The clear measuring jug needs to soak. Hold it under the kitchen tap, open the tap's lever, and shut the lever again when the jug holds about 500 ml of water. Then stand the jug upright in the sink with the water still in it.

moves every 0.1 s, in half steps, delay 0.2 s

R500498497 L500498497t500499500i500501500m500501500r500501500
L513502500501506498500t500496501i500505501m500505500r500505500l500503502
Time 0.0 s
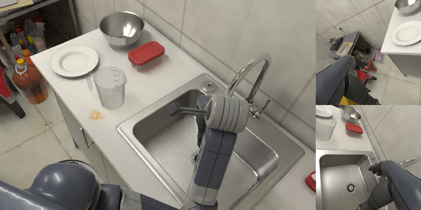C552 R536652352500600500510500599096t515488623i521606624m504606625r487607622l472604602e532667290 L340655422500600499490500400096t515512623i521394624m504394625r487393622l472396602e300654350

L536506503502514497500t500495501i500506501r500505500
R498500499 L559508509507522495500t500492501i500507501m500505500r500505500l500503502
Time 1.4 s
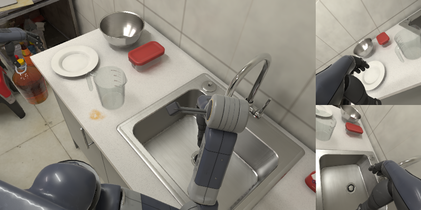C552 R537652353500600500510500599096t515488623i521606624m504606625r487607622l472604602e532667290 L395664432520598510430521432084t515503624i521404626m504403625r488403622l472403606e321665365

L586514514509532492500
L587512513509534492500
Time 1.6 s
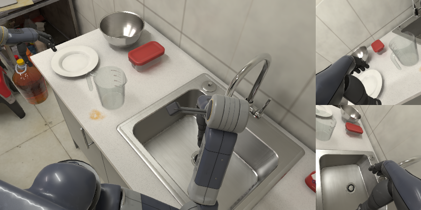C552 R537652352500600500510500599096t515488623i521606624m504606625r487607622l472604602e532667290 L405665434524596511423526442084t515503624i521404626m504403625r488403622l472403606e325666367

L587512513507534491500
L581512513507530491500
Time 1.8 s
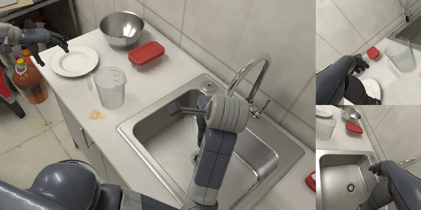C552 R537652352500600500510500599096t515488623i521606624m504606625r487607622l472604602e532667290 L415667436528595510417530453084t515503624i521404626m504403625r488403622l472403606e332666370

L575512511509528492500
L564508510508524493500
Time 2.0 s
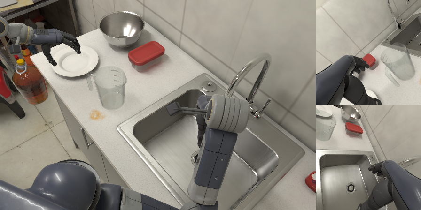C552 R537652353500600500510500599096t515488623i521606624m504606625r487607622l472604602e532667290 L425669437533594508412533465084t515503624i521404626m504403625r488403622l472403606e340665373

L548506507507518495500
L528504504505512497500
